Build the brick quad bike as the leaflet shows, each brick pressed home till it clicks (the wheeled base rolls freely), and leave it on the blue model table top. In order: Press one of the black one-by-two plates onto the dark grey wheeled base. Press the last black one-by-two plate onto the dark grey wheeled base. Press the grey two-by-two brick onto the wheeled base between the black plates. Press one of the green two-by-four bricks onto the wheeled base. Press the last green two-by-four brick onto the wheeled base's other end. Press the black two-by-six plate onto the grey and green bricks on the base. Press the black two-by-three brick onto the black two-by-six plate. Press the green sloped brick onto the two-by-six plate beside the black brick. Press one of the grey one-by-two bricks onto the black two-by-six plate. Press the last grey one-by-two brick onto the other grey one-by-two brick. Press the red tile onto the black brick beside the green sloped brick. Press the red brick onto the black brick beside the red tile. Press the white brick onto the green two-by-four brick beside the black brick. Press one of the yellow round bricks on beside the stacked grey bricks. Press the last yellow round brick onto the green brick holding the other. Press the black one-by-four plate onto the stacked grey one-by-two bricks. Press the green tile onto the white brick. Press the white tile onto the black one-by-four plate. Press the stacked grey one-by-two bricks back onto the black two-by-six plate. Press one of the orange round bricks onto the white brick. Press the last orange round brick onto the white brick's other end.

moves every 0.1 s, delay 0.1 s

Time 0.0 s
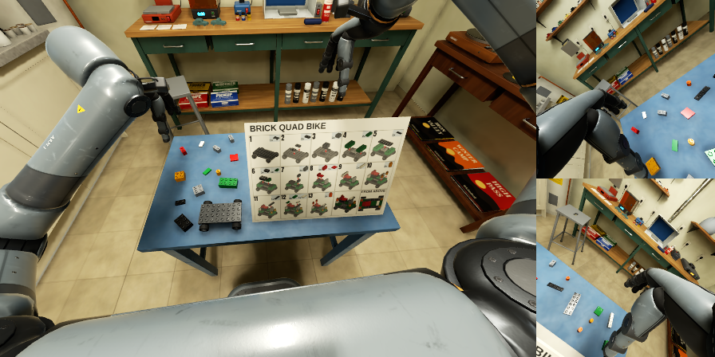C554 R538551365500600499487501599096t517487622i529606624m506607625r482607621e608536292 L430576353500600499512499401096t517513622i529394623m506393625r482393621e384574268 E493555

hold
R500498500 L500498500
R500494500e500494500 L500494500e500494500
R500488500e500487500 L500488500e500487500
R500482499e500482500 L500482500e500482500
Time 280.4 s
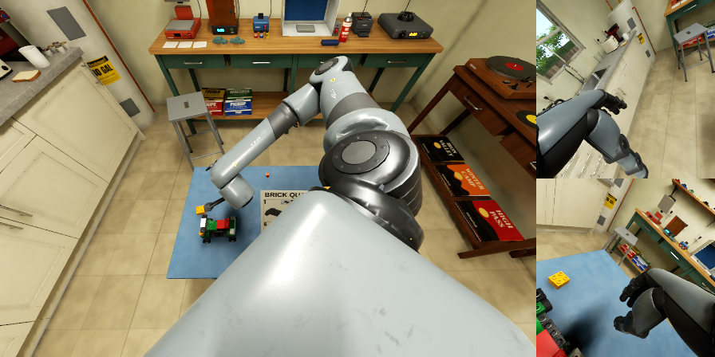C557 R466649329499600501472499596028t517524624i525569625m506568625r487540567e535554350 L347574214500600500572500431096t517513622i529394623m506393625r482393621e413585151 E454558

R517506520500528500500
R517506520500528500500
R517506520500528500500
R517506519500528500500
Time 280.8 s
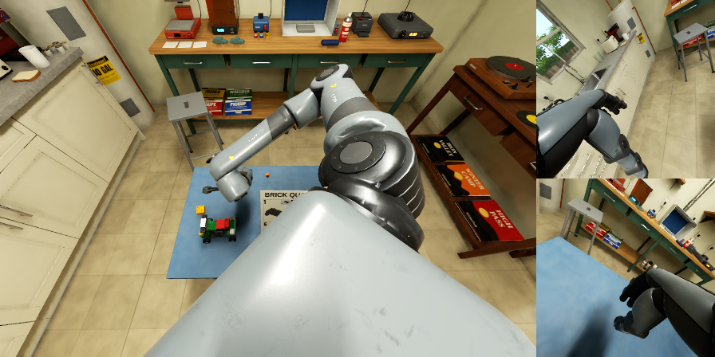C557 R472651337499600501509499600028t517524624i525569625m506568625r487540567e536558350 L347574214500600500572500431096t517513622i529394623m506393625r482393621e413585151 E454558

R517506520500528500500
R517506520500529500500
R517506520500529500500
R517506520499528500500
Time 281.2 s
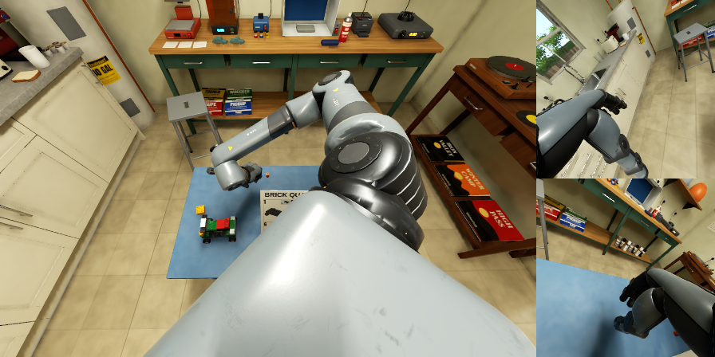C557 R480654346500600501554499584028t517524624i525569625m506568625r487540567e538561349 L347574214500600500572500431096t517513622i529394623m506393625r482393621e413585151 E454558

R517506520499528500500
R517506520500528500500
R517506520500528500500
R517506520500528500500
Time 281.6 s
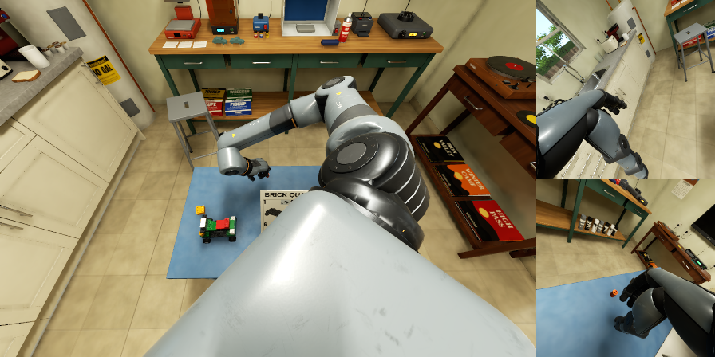C557 R487656354500600500581500559028t517524624i525569625m506568625r487540567e540563348 L347574214500600500572500431096t517513622i529394623m506393625r482393621e413585151 E454558

R517507520500528500500
R517509519499527500500
R515512517500523501500
R513513515500517501500
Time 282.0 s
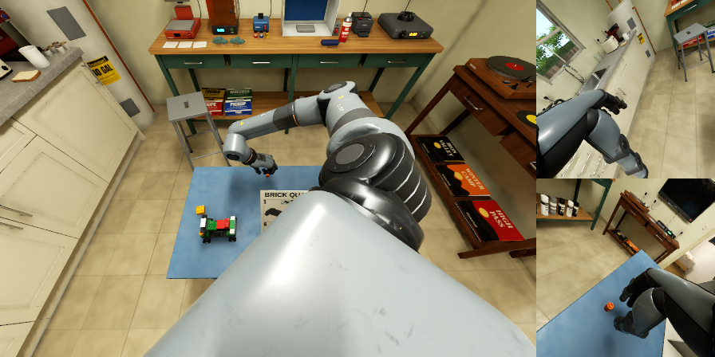C557 R494660362500600500598500521028t517524624i525569625m506568625r487540567e541565347 L347574214500600500572500431096t517513622i529394623m506393625r482393621e413585151 E454558

R508511509500508500500
R503508504500502500500
R501506500
R500505500
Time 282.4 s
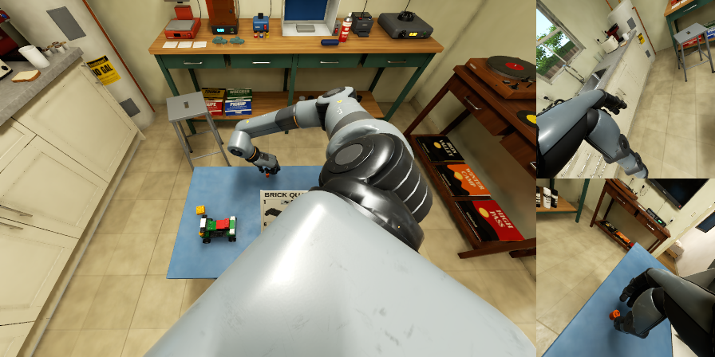C557 R498665367500600500600500505028t517524624i525569625m506568625r487540567e541568346 L347574214500600500572500431096t517513622i529394623m506393625r482393621e413585151 E454558

hold
hold
hold
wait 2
R501506500
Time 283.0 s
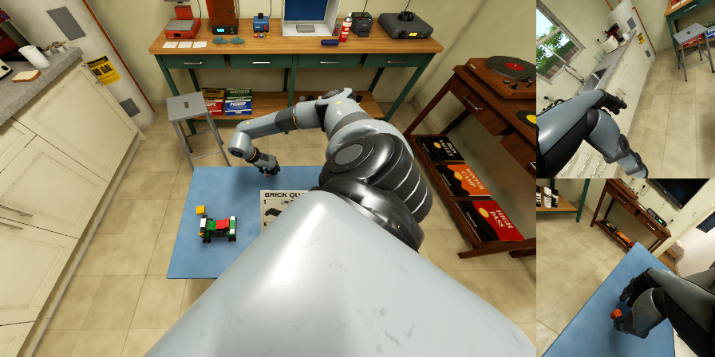C557 R497666367500600500600500505028t517524624i525569625m506568625r487540567e541569346 L347574214500600500572500431096t517513622i529394623m506393625r482393621e413585151 E454558

R501512500
R501512499500501499500
R500509500
R500506500500500500500
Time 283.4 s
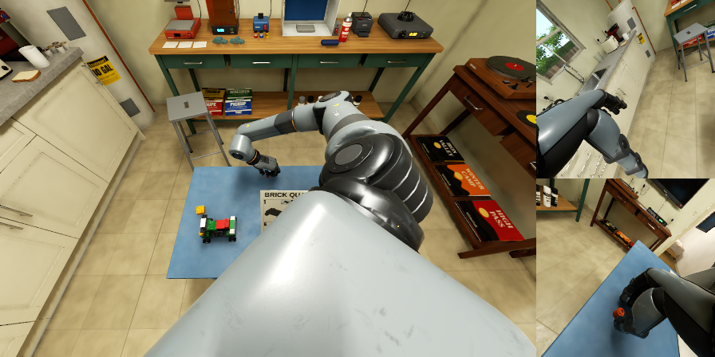C557 R498669367500600500600500505028t517524624i525569625m506568625r487540567e539571345 L347574214500600500572500431096t517513622i529394623m506393625r482393621e413585151 E454558

R500504500
hold
hold
hold
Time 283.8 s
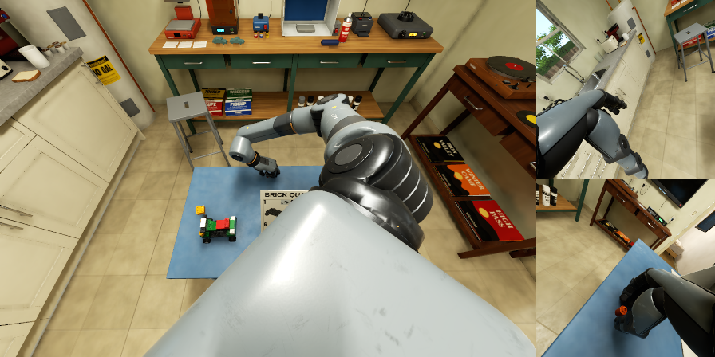C557 R498671366500600500600500505028t517524624i525569625m506568625r487540567e538572345 L347574214500600500572500431096t517513622i529394623m506393625r482393621e413585151 E454558

Rt500506500i499494500m500495500
hold
Ri499494500m500494500
Rt500505500i499494500m500494500
Rt500504500i499494500m500494500
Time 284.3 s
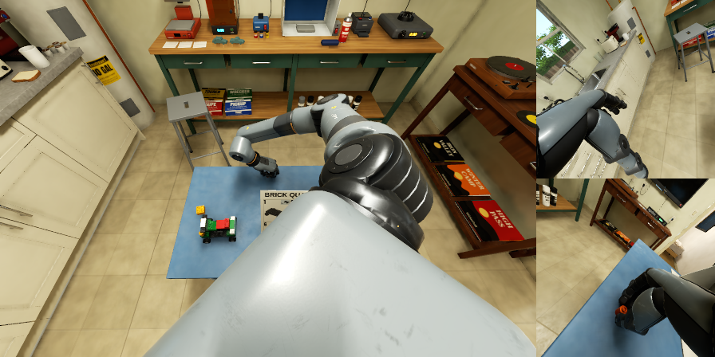C557 R498671366500600500600500505017t517530624i525563625m506564625r487540567e539572345 L347574214500600500572500431096t517513622i529394623m506393625r482393621e413585151 E454558

Rt500505500i499494500m500494500
Rt500500499i500498500m500494500
Ri500499499m500494500
Rt500507498i500494498m500498498
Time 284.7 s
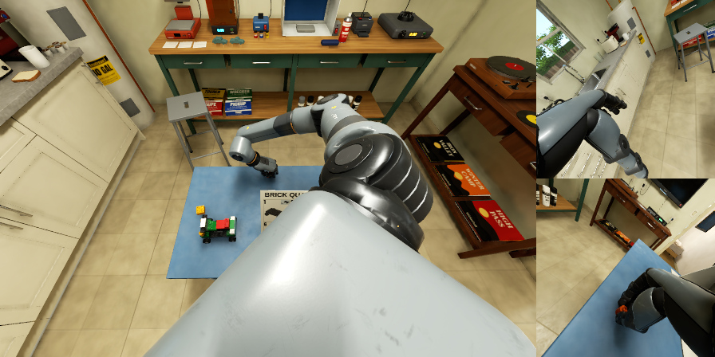C557 R498671367500600500600500505010t517531624i525559626m506556625r487540567e539572345 L347574214500600500572500431096t517513622i529394623m506393625r482393621e413585151 E454558

Rt501515496i499491497m500497497r500500498
Rt502519495i499491497m500496496r500500497
Rt502517495i499491497m500494497
R500496500r500500497
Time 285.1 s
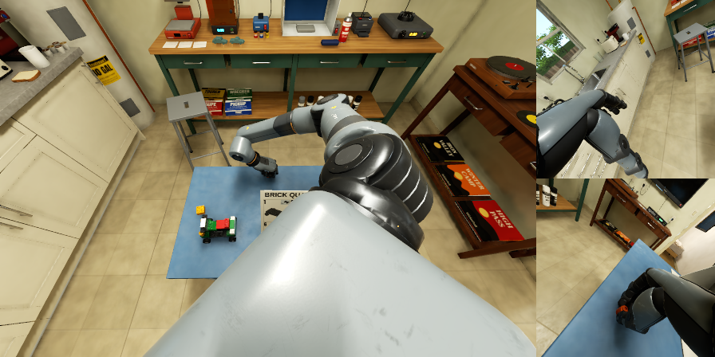C557 R498671366500600500600500505007t516534623i524558625m506556624r487540564e539572345 L347574214500600500572500431096t517513622i529394623m506393625r482393621e413585151 E454558

R500489500i499490496r500500497
R499481496500499500500m500493497
R496476489500498500500r500500497
R490475477500496500500
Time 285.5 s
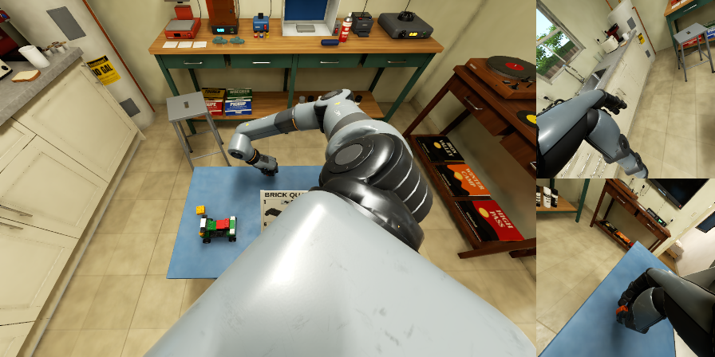C557 R497666365500600500600500506007t516534623i524558625m506556624r487540561e540569346 L347574214500600500572500431096t517513622i529394623m506393625r482393621e413585151 E454558

R483480462500492499500t503518494i499489496m500492496r500501497
R478484451500489498500t503520493i499488496
R475487447500489498500t504521493i499487496m500491496r500501498
R475487447500489499500i499487495r500501498
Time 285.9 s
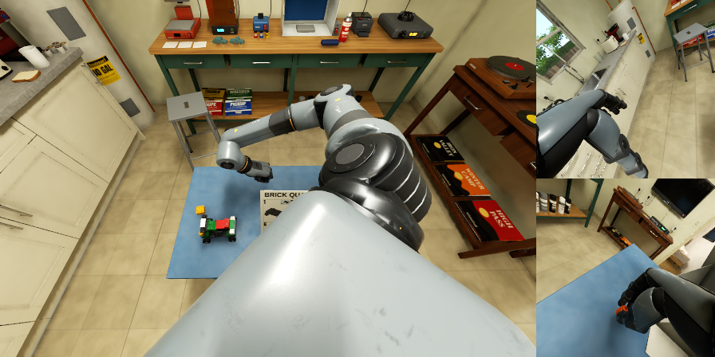C557 R491658351501600500599499516006t516534623i524558625m506556624r487541558e539567347 L347574214500600500572500431096t517513622i529394623m506393625r482393621e413585151 E454558

R476488447500488499500r500501499e469502501
R476488446500488499500r500501499e456492503
R475488446500488499500e447486502
R475488446500488499500e442485497
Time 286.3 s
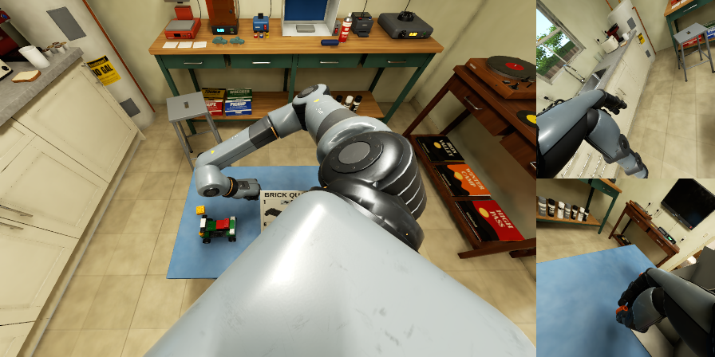C557 R479652325502600502594497535006t517534623i524558625m506556624r486542557e526567347 L347574214500600500572500431096t517513622i529394623m506393625r482393621e413585151 E454558

R476488447500489499500e441486491
R479490453500490499500e444486486
R482493459499491499500e450487483
R485497466499494499500e459490482
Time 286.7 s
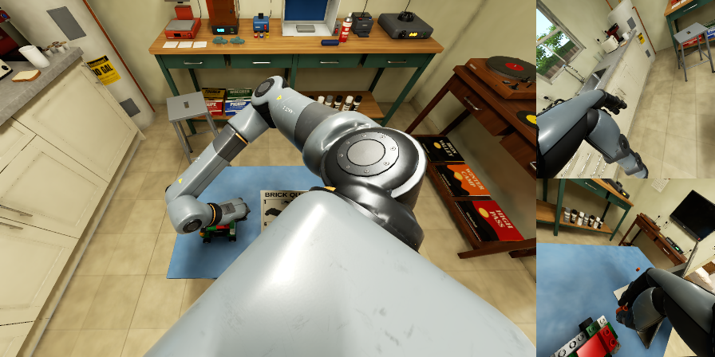C557 R470647305503600503587496550006t517534623i524558625m506556624r486542556e502561344 L347574214500600500572500431096t517513622i529394623m506393625r482393621e413585151 E454558

R489502475499496499500e471496484
R493505484
R497507493
R499507498
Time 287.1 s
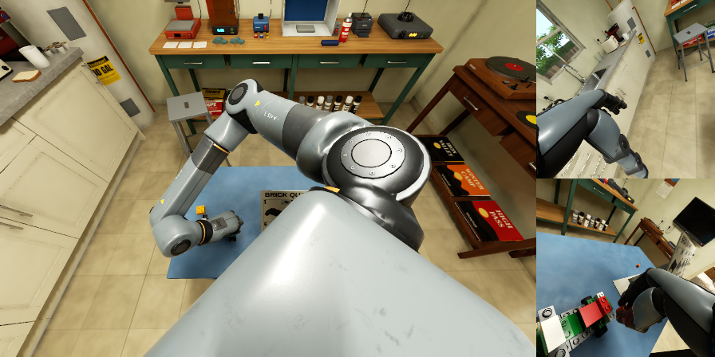C557 R466648296504600503584495554006t517534623i524558625m506556624r486542556e488560338 L347574214500600500572500431096t517513622i529394623m506393625r482393621e413585152 E454558

R500505501
R500503500
R500501500
hold
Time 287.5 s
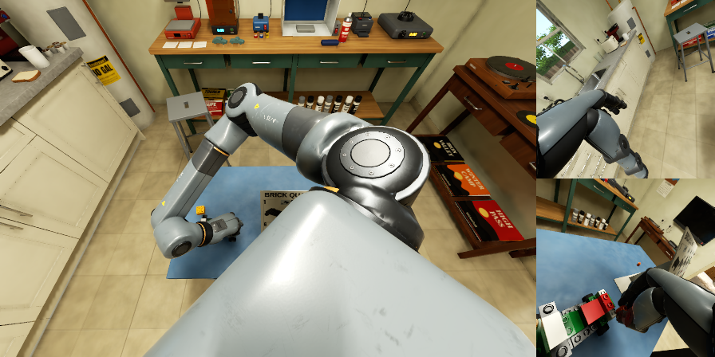C557 R465650295504600502584495554006t517534623i524558625m506556624r486542556e488561337 L347574214500600500572500431096t517513622i529394623m506393625r482393621e413585151 E454558

hold
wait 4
R500501502501500501500
R500503503502500502500
R500503502
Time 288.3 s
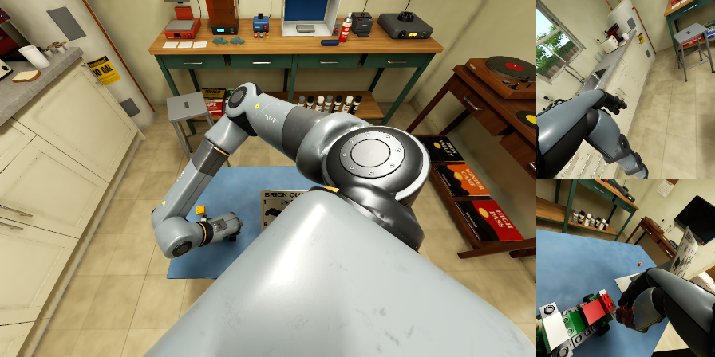C557 R465651296503600503584496554006t517534623i524558625m506556624r486542556e488561337 L347574214500600500572500431096t517513622i529394623m506393625r482393621e413585151 E454558

R500503501
hold
hold
hold
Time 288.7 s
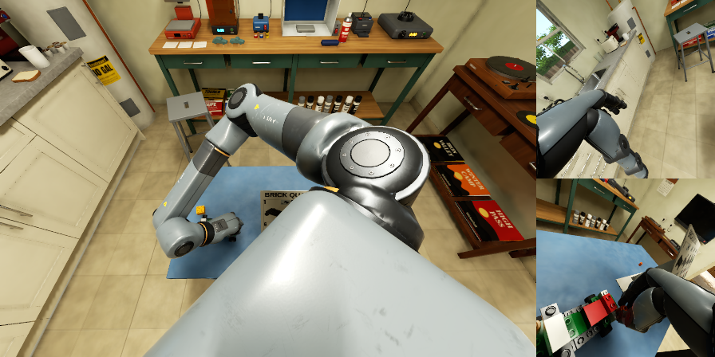C557 R465652296502600504584496554006t517534623i524558625m506556624r486542556e488561337 L347574214500600500572500431096t517513622i529394623m506393625r482393621e413585151 E454558

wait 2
R500500500499500499500
R500500500498500498500
hold
R500502500
R500503500
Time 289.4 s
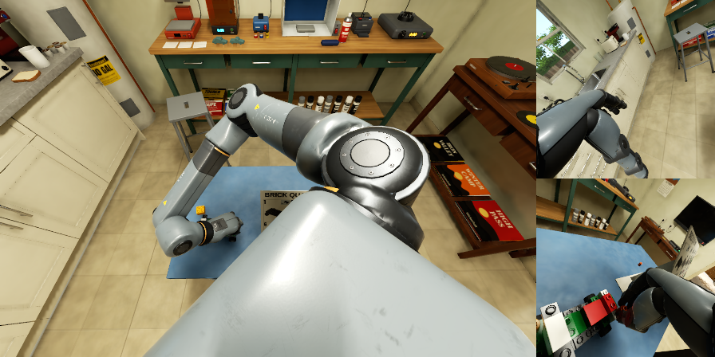C557 R465652296504600502584495554006t517534623i524558625m506556624r486542556e488562337 L347574214500600500572500431096t517513622i529394623m506393625r482393621e413585151 E454558

hold
R501502500
R501503500
R500503500
